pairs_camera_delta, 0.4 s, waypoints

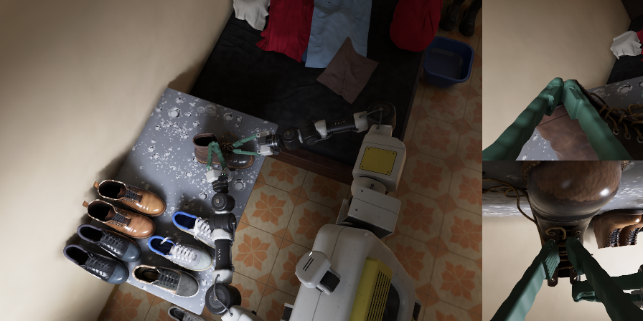R -21 -56 1577, -92 14 36, 4 96 -27, 11. L -115 -64 1491, -18 -92 34, 72 12 69, 0. Camera 1540, -4 -38 -93

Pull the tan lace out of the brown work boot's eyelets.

R: position x=-15 y=+3 z=+5 rotation rx=-10.4 ry=-0.6 rz=+9.2 | L: position x=+1 y=+3 z=+10 rotation rx=-0.9 ry=+0.2 rz=+0.0 grip=+1
